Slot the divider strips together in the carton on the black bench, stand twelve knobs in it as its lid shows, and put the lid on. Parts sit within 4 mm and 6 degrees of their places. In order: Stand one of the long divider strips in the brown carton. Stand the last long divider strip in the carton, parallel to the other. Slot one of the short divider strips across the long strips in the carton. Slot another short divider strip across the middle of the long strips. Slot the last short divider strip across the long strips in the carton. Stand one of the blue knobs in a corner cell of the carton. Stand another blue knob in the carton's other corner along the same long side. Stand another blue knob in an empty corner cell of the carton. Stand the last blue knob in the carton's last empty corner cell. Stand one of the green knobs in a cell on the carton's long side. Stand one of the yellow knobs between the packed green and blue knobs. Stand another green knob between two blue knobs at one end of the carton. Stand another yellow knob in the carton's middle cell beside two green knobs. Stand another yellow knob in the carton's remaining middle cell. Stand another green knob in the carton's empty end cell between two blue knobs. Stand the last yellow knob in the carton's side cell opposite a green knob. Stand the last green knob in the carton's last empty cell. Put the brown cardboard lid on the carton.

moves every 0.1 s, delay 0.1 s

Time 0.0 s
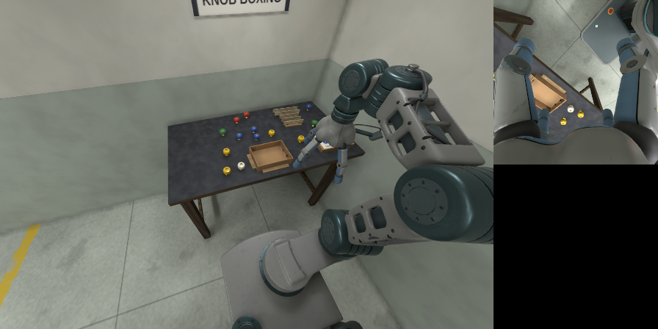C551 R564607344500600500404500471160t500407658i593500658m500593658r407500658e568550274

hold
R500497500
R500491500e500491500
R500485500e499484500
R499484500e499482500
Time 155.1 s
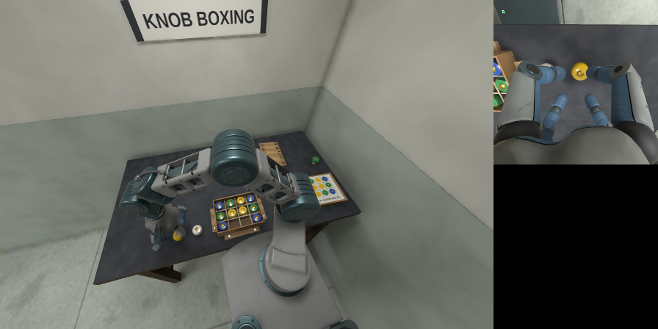C551 R429665304502600500414502551054t500464657i537500658m500537658r463500657e494567309

R495504499e497502500
hold
hold
hold
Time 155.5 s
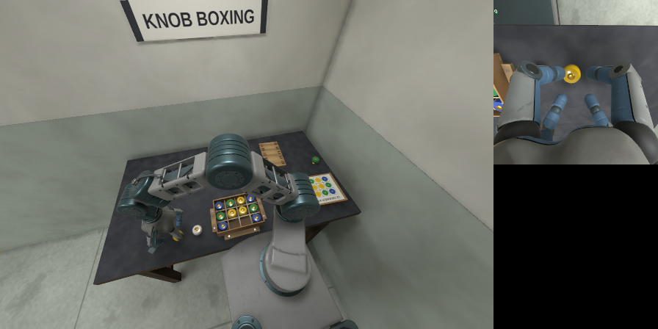C551 R426667303500600500414500551054t500464657i537500658m500537658r463500657e491570308

hold
R505514499
R509526499500501500500
R508527499
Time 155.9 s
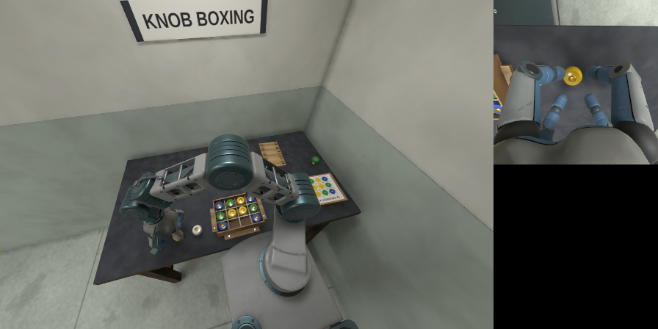C551 R428671302501600500414501551054t500464657i537500658m500537658r463500657e490570308

R503519500t500505500i494500500m500493500r506500500
R500511500t500511500i488500500m500487500r512500500
R500505500t500512500i488500500m500487500r512500500
Rt500512500i488500500m500487500r512500500
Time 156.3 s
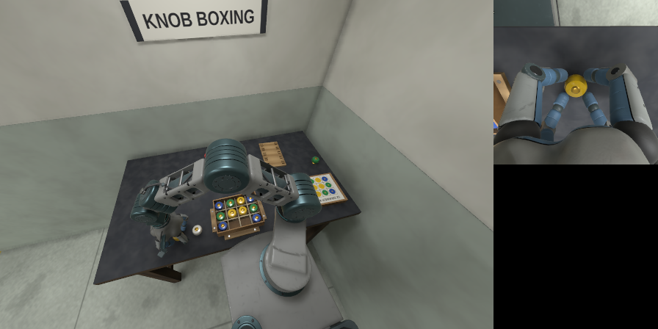C551 R429678302500600500415500552039t500471657i529500658m500529658r471500658e489573308

Rt500501499i497500499m500496498r503500499
Rt500505497i490500495m500488494r510500495
Rt500510494i483500491m500481490r517500491
Rt500512494i481500491m500480490r519500491
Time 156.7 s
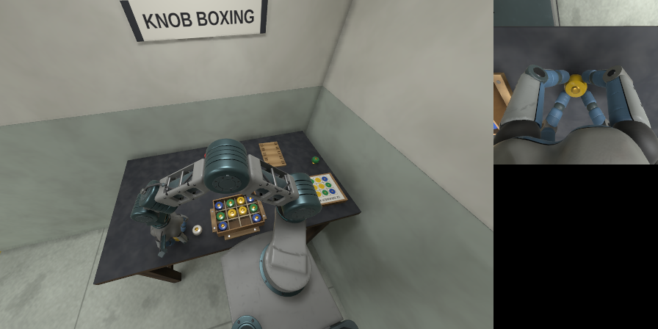C551 R429678302500600500415500552035t500473658i527500658m500527658r473500658e489573308

hold
R500498500i482500492
R501485500
R505471501
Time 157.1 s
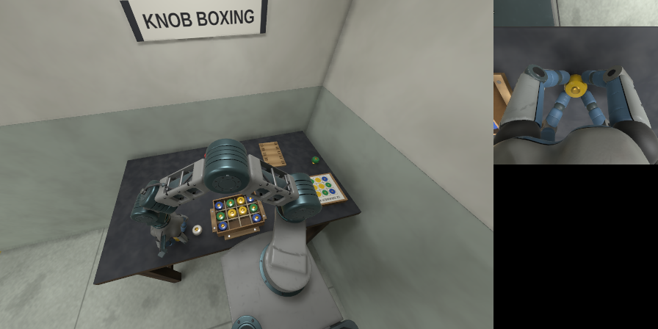C551 R429677302500600500415500552034t500473657i526500658m500526658r473500658e489573308

R516463504497500500500
R528463507494500499500
R540472510493500498500
R548484511493500498500
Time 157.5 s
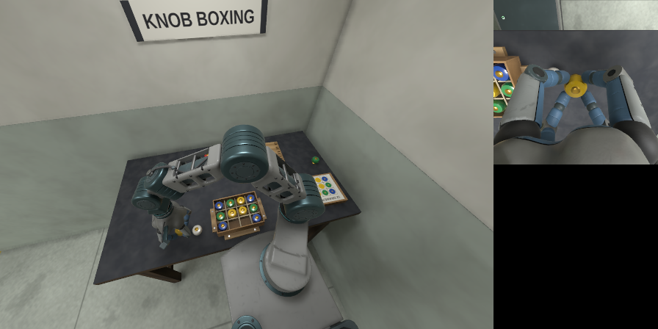C551 R437663304500600495415503552034t500473657i526500658m500526658r473500658e499565310

R553494511492500497500
R554498512492500497500e540491505
R553500513492500497500
R554501512492500498500
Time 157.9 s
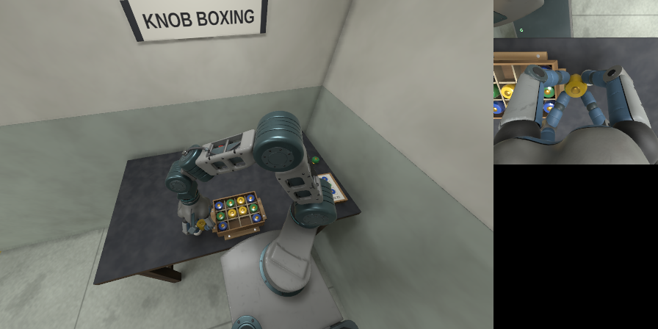C551 R459660309503599484415511551034t500473657i526500658m500526658r473500658e516559313

R553503512492500498500
R551505511492500497500
R542510509493500497500
R530514507495500498500
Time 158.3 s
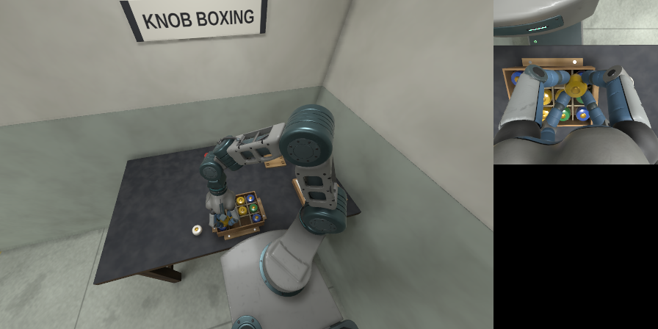C551 R481662313506596473415519549034t500473657i526500658m500526658r473500658e530556314

R515510504497500499500
R505503501
hold
hold
R500508502501499499500
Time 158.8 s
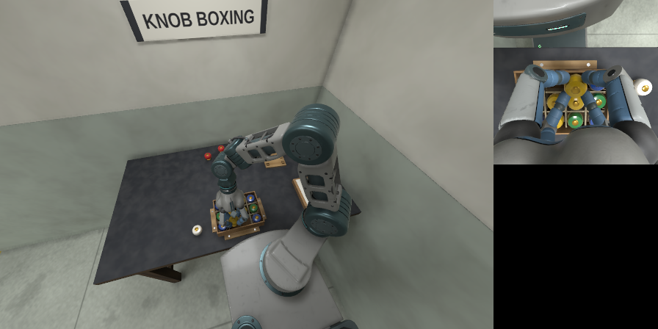C551 R487665314507595470415522549034t500473657i526500658m500526658r473500658e533556315

R500517503
R500518502t500510496i482500491r518500491
R500514501t500508497i486500494m500485493r514500494
R500508500t500503499i495500498m500495498r505500498
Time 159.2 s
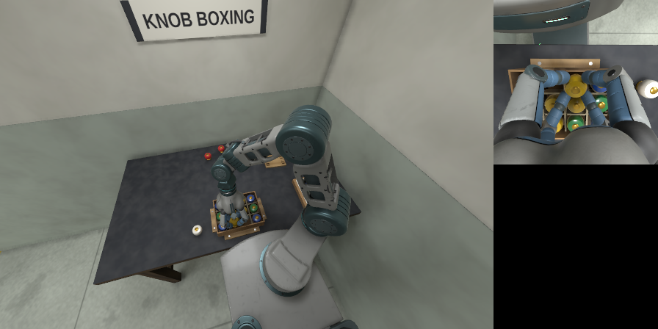C551 R487670315508595470415522548034t500473657i526500658m500526658r473500657e529558317

R500504500t500499500i501500500m500501500r499500500
Rt500497500i503500500m500503500r497500500
Rt500495500i505500500m500504500r496500500
Ri504500500
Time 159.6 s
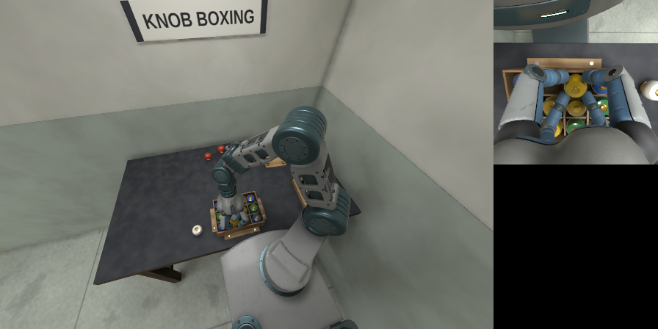C551 R487673315508595470415522548038t500471657i528500658m500529658r471500658e528559317

Rt500499500i504500500m500504500r497500500
Ri502500500
R500496500t500496500i505500500m500505499r495500500
R500490500i504500500
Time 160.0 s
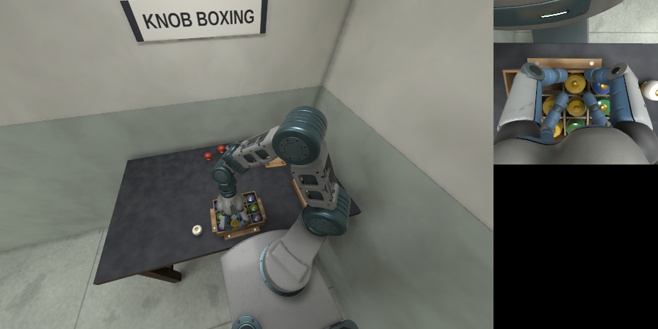C551 R487673315508595470415522548046t500468657i533500658m500533658r467500658e528559317

R506482505
R516476513501500500500m500501500
R528477523502500500500
R537486530503500500500
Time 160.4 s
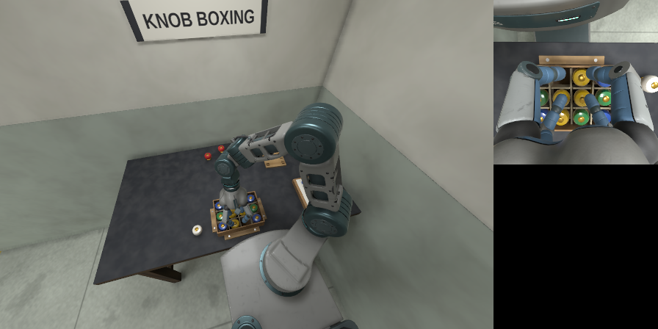C551 R491664319507596472415521548053t500464657i537500658m500536657r463500658e534556315

R541494534503500501500e528497492
R543498535503500501500e525499493
R544499535504500500500e521499495
R543500536504500500500
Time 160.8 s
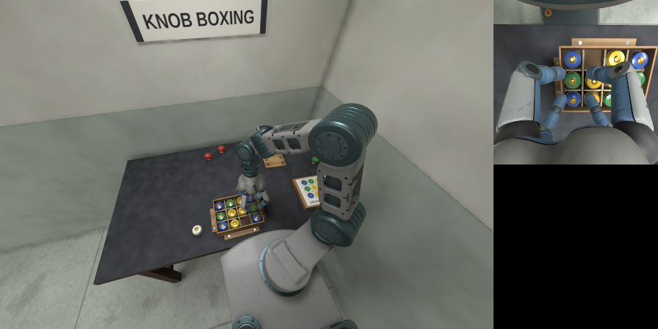C551 R508662333506597475415518549053t500464657i537500658m500537657r463500658e546554313

R542500536504500500500
R543500536504500500500
R543500536504500500500
R543500536504500500500
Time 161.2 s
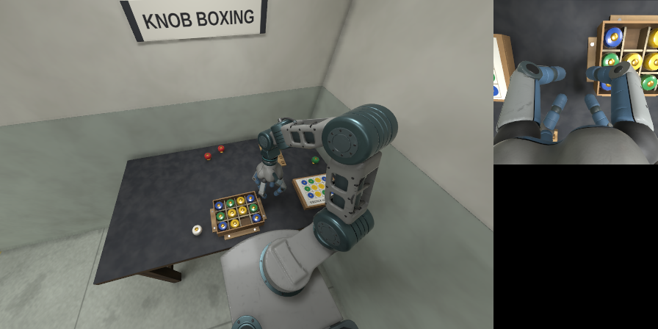C551 R527662348505598480415514550053t500464657i537500658m500537657r463500658e553554312

R543500536504500500500
R543500537505500500500
R543500536504500500500
R543500536504500500500
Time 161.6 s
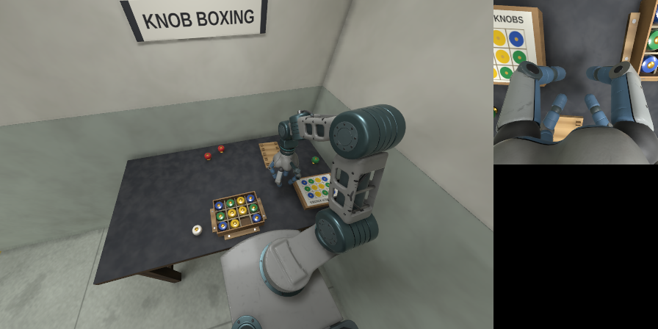C551 R545662363504599485415511551053t500464657i537500658m500537657r463500658e559555315

R543500537504500500500e514510513
R543500537505500500500
R543500536504500500500
R542500536504500500500
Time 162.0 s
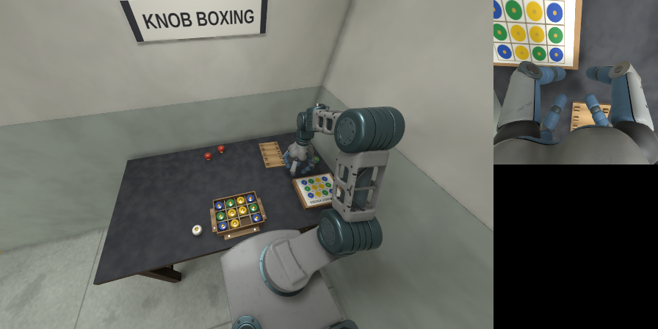C551 R563661378503599490414507551053t500464657i537500658m500537657r463500658e565559322

R542501537504500501500
R543500536505500501500
R543501536504500500500
R541503536504500500500
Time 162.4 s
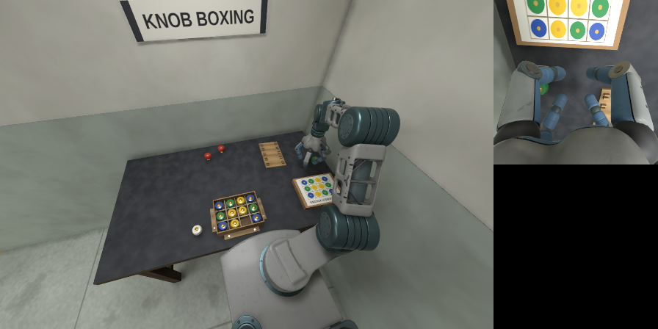C551 R582661393501600495414503551053t500464657i537500658m500537657r463500658e571564330

R537508532504500500500
R529513525504500500500
R517513516
R506507508
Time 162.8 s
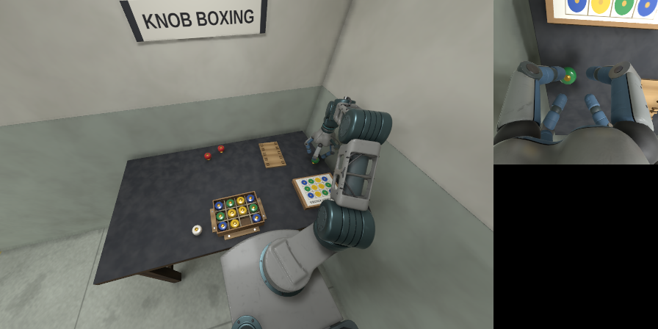C551 R596665405500600499414501551053t500464657i537500658m500537657r463500658e578572340

R501502502
hold
hold
hold
hold
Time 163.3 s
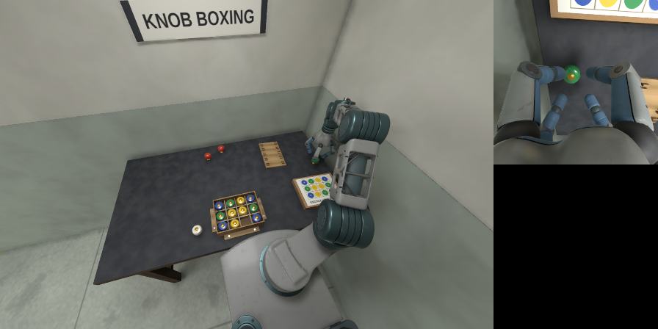C551 R597666406501600500414501551053t500464657i537500658m500537657r463500658e579574341

R505505501e504506500
R509511501500500501500
R508518500
R503521501
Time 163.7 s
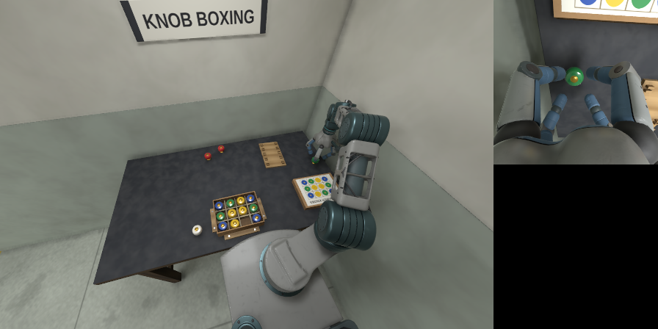C551 R599669406500600500414500551053t500464657i537500658m500537657r463500658e580576342

R499520501
R499517500t500505500i493500500m500494500r507500500
R500511499t500511500i487500500m500488500r513500500
R500505500t500511500i487500500m500488500r513500500
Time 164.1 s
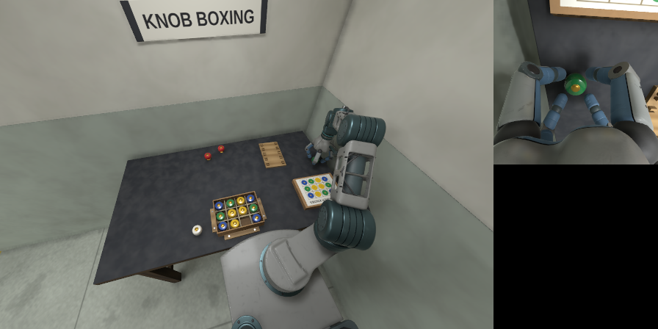C551 R599677406500600500414500551048t500467657i533500658m500534657r467500658e582579344

R500501500t500511500i487500500m500488500r513500500
Rt500501499i496500498m500497498r504500498
Rt500505497i489500494m500490495r511500494
Rt500510494i482500490m500483491r518500490
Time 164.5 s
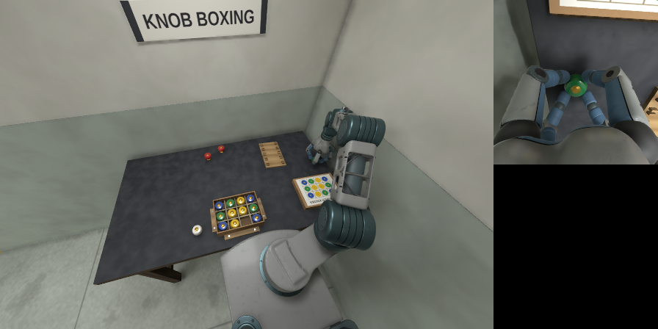C551 R599678406500600500414500551036t500473658i527500659m500528658r472500659e582580344

Rt500511495i480500490m500481491r520500490
R499491499m500482492
R498476499
R492464493
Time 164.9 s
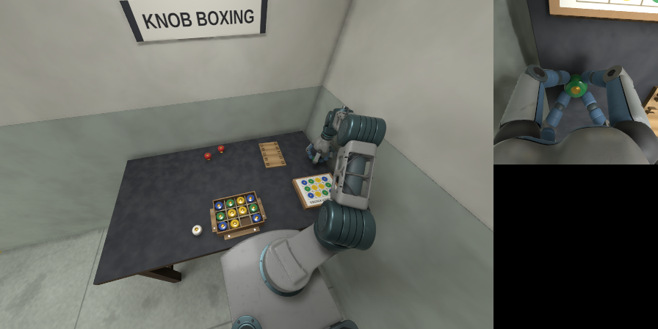C551 R599676406500600500414500551034t500474657i526500658m500527657r473500658e582579344

R482459484498500499500
R471466474496500499500
R463479468496500499500e483478474
R459491464496500499500
